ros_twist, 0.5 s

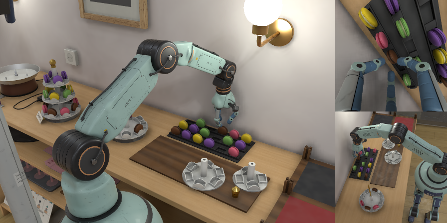R -120 -672 924, 0 -13 -99, 86 51 -7, 32, tips 0 -24 147, 21 12 146, -21 12 147. Base. Camera -681 469 1656, 53 -70 -48, -80 -59 -1

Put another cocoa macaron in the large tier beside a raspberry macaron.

twist: {linear: {x: 0.000, y: -0.004, z: -0.001}, angular: {x: 0.00, y: 0.00, z: 0.00}}
gripper: {position: 0.032}
thumb: {thumb_x: 0.000, thumb_y: 0.000, thumb_z: 0.000}
index: {index_x: 0.000, index_y: 0.000, index_z: 0.000}
middle: {middle_x: 0.000, middle_y: 0.000, middle_z: 0.000}
cmd_vel: {linear: {x: 0.000, y: 0.000}, angular: {z: 0.000}}
